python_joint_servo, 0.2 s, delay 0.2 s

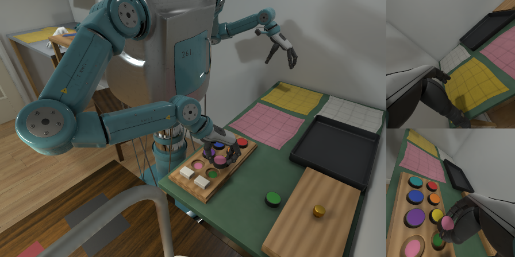R joints 26 64 -53 135 32 -53 30, 355 -187 63, 1 1 -100, 78 63 1, 35, tips 15 21 124, 21 71 126, 4 70 125. L joints -24 40 45 130 57 -78 0, 333 460 144, 0 0 -100, -100 0 0, 96, tips 15 12 123, 21 -106 124, 4 -106 125. Torso joints 292. Base. Camera 554 -647 552, -43 67 -60, 84 54 -1
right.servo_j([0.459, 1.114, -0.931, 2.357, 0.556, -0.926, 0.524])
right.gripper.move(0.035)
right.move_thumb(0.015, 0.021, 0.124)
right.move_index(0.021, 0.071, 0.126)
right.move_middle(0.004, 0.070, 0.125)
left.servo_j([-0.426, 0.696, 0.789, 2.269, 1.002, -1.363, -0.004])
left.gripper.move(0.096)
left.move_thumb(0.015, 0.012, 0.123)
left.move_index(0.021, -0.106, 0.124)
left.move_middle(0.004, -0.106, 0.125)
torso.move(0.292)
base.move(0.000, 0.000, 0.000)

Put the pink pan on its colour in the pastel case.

right.servo_j([0.260, 1.265, -0.928, 2.489, 0.360, -0.837, 0.657])
right.gripper.move(0.020)
right.move_thumb(0.016, 0.031, 0.122)
right.move_index(0.021, 0.064, 0.124)
right.move_middle(0.004, 0.068, 0.125)
left.servo_j([-0.426, 0.697, 0.788, 2.269, 1.001, -1.364, -0.003])
